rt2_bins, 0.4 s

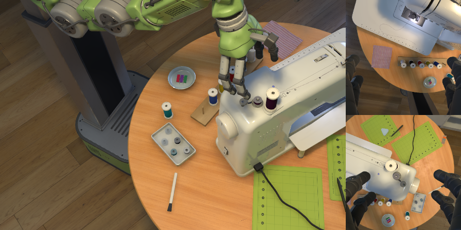R 707 -168 478, 32 1 -95, -9 -100 -4, 96, tips 18 -58 147, 18 54 147, -18 54 147, -18 -54 147. L 674 211 412, 8 -10 -99, -10 -99 9, 126, tips 18 74 147, 18 -74 147, -18 -74 147, -18 74 147. Camera 911 -665 1234, -35 37 -86, 84 52 -11

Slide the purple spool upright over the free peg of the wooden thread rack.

0 140 144 108 119 81 153 119 128 137 128 128 116 128 128 116 128 128 140 128 128 128 128 128 128 128 0 128 128 128 128 128 128 128 128 128 128 128 128
